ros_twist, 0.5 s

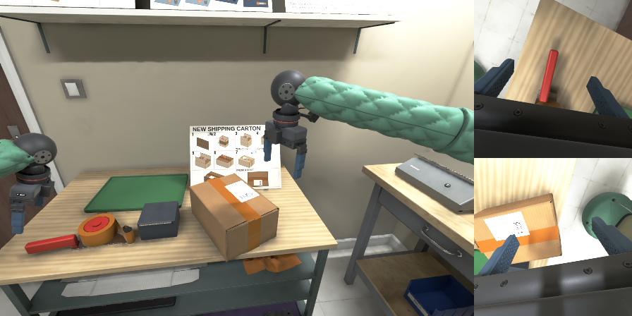R 703 -114 286, 0 0 -100, -82 -57 0, 110. L 634 610 152, -12 35 -93, 95 33 0, 110. Base. Camera 152 4 574, 90 1 -44, 2 -100 0

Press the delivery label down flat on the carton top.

right_twist: {linear: {x: 0.001, y: 0.001, z: 0.000}, angular: {x: 0.00, y: 0.00, z: 0.00}}
right_gripper: {position: 0.110}
left_twist: {linear: {x: 0.001, y: 0.000, z: -0.001}, angular: {x: 0.00, y: 0.00, z: 0.00}}
left_gripper: {position: 0.110}
cmd_vel: {linear: {x: 0.000, y: 0.000}, angular: {z: 0.000}}
